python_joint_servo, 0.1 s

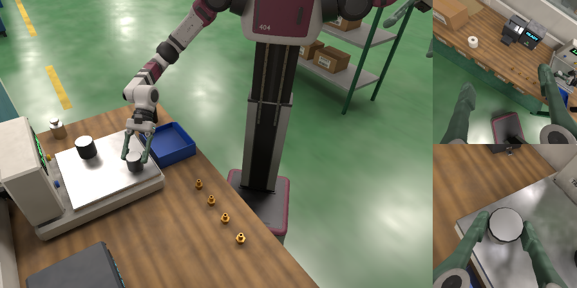R joints 2 42 78 -127 34 -14, 502 -400 969, 76 0 -65, 0 -100 1, 51. L joints 14 118 109 -50 44 23, 439 273 1406, 68 -37 -63, -8 -89 45, 100. Torso joints 922. Camera 1124 7 1656, -73 -16 -67, -22 98 0
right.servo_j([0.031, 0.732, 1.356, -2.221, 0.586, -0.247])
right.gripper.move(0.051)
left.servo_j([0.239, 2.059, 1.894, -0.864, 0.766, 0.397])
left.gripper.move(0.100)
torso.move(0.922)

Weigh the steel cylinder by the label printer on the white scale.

right.servo_j([0.030, 0.723, 1.347, -2.219, 0.579, -0.259])
right.gripper.move(0.073)
left.servo_j([0.261, 2.035, 1.892, -0.893, 0.790, 0.416])
